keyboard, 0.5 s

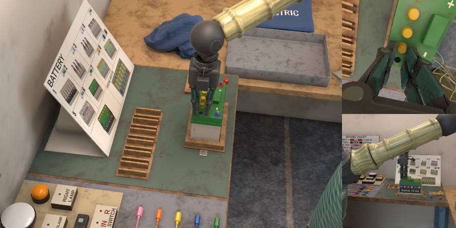R 104 986 1041, 0 100 0, 99 0 -15, 19. Camera 1133, 1 70 71, 100 -2 0

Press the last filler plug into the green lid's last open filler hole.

> a2 r25 w34 z14
